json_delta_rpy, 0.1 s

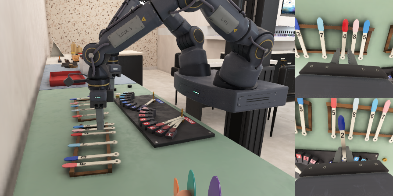R 508 -86 90, 4 1 -100, 14 -99 0, 12. L 592 143 47, 0 0 -100, -21 -98 0, 24. Base. Camera 701 832 330, -35 -90 -27, -93 36 1

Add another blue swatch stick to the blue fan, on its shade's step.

{"right": {"position": {"x": -23.5, "y": -3.5, "z": 0.5}, "rotation": {"roll": 0.1, "pitch": -0.6, "yaw": 3.2}, "grip": 0.00}}
